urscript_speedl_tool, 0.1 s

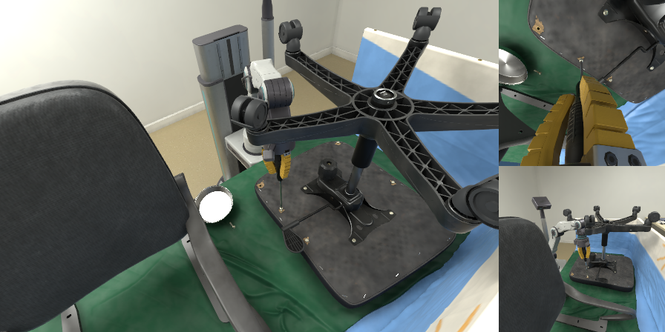R 43 550 472, 2 99 -13, 99 -3 -10, 16. Camera 1549, -6 74 67, 100 9 0

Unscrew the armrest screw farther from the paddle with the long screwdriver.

speedl(in_tool([-0.001, 0.000, -0.025, -0.03, 0.02, 0.25]), a=5)
rq_move(244)
